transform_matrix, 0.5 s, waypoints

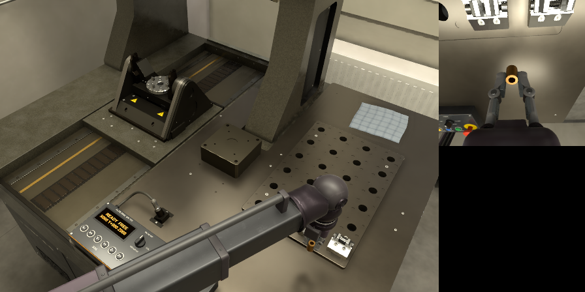R 782 298 953, -1 1 -100, 71 -71 -1, 16. Camera 488 -152 1737, 10 72 -69, 99 -14 0
matrix: 0.708 0.706 -0.007 0.782 0.706 -0.708 0.008 0.298 0.001 -0.011 -1.000 0.953; gripper: 0.016

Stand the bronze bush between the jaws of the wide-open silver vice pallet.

matrix: 0.702 0.712 0.001 0.872 0.712 -0.702 0.007 0.315 0.006 -0.004 -1.000 0.953; gripper: 0.000
